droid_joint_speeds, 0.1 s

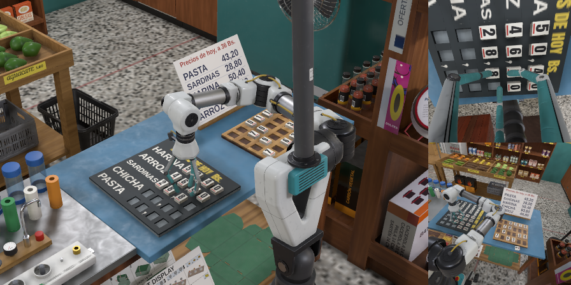R joints 92 18 -81 103 -93 98 28, 439 62 54, 0 0 -100, -56 -83 0, 42, tips 0 -27 199, 24 14 199, -23 14 199. Torso joints 255. Base. Camera -830 1105 1383, 60 -56 -57, -67 -74 1

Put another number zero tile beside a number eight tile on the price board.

[-0.02, 0.66, 0.05, 0.17, 0.06, 0.06, -0.59, 0.76, 0.000, 0.000, 0.000, 0.000, 0.000, 0.000, 0.000, 0.000, 0.000, 0.000, 0.000, 0.000, 0.00]
